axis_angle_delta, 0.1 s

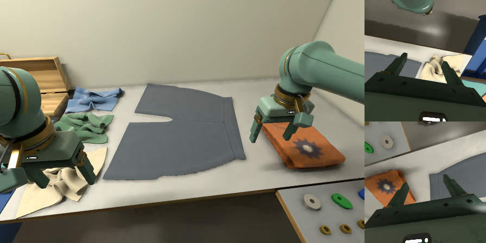R 492 -279 966, 0 0 -100, -1 100 0, 88. L 390 221 981, -1 0 -100, 0 100 0, 88. Base. Head -5 41. Camera 176 -7 1317, 75 -6 -66, -8 -100 0

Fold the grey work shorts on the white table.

right position: 0.0 0.0 0.0
left position: 0.0 0.0 0.0
base: 0.9 0.1 -0.5
